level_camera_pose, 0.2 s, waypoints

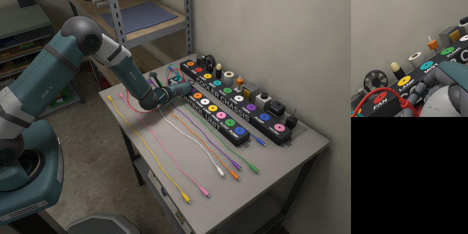R -11 638 896, 11 32 94, 99 2 -12, 0, tips 18 37 105, 19 57 109, 7 45 63. Base. Camera 1537, -5 69 72, 100 8 0
R497660474511532594599502488000t500500500i500500500m500500500 B500500500

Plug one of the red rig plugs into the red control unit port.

R497660474511533594599503488000t499500500i500499500
